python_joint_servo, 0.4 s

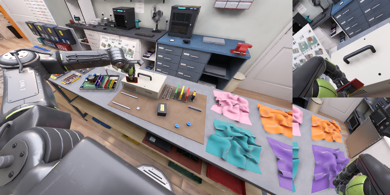R joints 131 105 -112 129 -118 90 -124, 349 -470 218, 0 0 -100, 82 -57 0, 0, tips 14 43 123, 24 50 125, 6 51 126, -10 41 60, -21 40 55. L joints 112 70 -115 110 58 -64 67, 519 372 182, 6 3 -100, -95 -32 -7, 8, tips 15 -34 124, 24 -57 125, 6 -57 125, -10 -43 56, -22 -42 51. Torso joints 464. Base. Head 28 48. Camera 92 36 572, 59 32 -74, 47 -88 0
right.servo_j([2.282, 1.827, -1.962, 2.256, -2.068, 1.567, -2.160])
right.gripper.move(0.000)
right.move_thumb(0.014, 0.043, 0.123)
right.move_index(0.024, 0.050, 0.125)
right.move_middle(0.006, 0.051, 0.126)
right.move_ring(-0.010, 0.041, 0.060)
right.move_little(-0.021, 0.040, 0.055)
left.servo_j([1.947, 1.225, -2.000, 1.915, 1.010, -1.114, 1.172])
left.gripper.move(0.008)
left.move_thumb(0.015, -0.034, 0.124)
left.move_index(0.024, -0.057, 0.125)
left.move_middle(0.006, -0.057, 0.125)
left.move_ring(-0.010, -0.043, 0.056)
left.move_little(-0.022, -0.042, 0.051)
torso.move(0.464)
base.move(0.000, 0.000, 0.000)
head.move(0.489, 0.837)

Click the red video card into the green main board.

right.servo_j([2.282, 1.825, -1.963, 2.255, -2.068, 1.566, -2.159])
right.move_thumb(0.016, 0.046, 0.123)
right.move_index(0.024, 0.049, 0.125)
right.move_middle(0.005, 0.049, 0.124)
right.move_ring(-0.010, 0.042, 0.060)
right.move_little(-0.021, 0.041, 0.054)
left.servo_j([1.978, 1.422, -1.943, 1.821, 1.111, -1.083, 0.864])
left.gripper.move(0.000)
left.move_thumb(0.016, -0.058, 0.114)
left.move_index(0.021, -0.046, 0.120)
left.move_middle(0.006, -0.045, 0.119)
left.move_ring(-0.011, -0.042, 0.056)
